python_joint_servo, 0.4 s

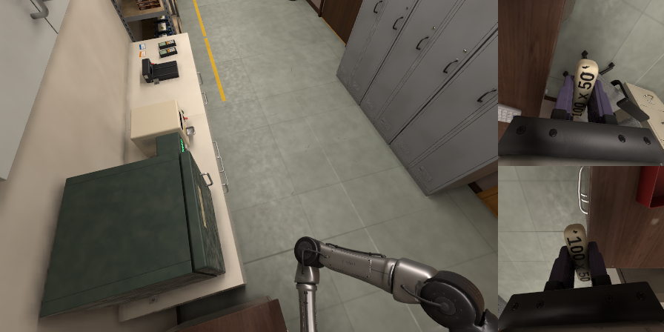R joints 37 36 -71 114 46 -92 -30, 380 -133 130, 1 0 -100, 99 17 1, 23. L joints 40 37 -77 119 46 -92 -3, 342 123 135, 0 0 -100, -98 -18 0, 23. Torso joints 433. Base. Camera 466 -389 1161, -10 -48 -87, -96 28 -4
right.servo_j([0.653, 0.629, -1.237, 1.984, 0.807, -1.601, -0.526])
right.gripper.move(0.023)
left.servo_j([0.691, 0.645, -1.352, 2.084, 0.806, -1.599, -0.044])
left.gripper.move(0.023)
torso.move(0.433)
base.move(0.000, 0.000, 0.000)

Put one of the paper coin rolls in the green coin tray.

right.servo_j([0.654, 0.631, -1.236, 1.986, 0.808, -1.602, -0.527])
right.gripper.move(0.000)
left.servo_j([0.691, 0.643, -1.352, 2.084, 0.807, -1.601, -0.043])
left.gripper.move(0.000)
base.move(-0.002, -0.062, 0.023)
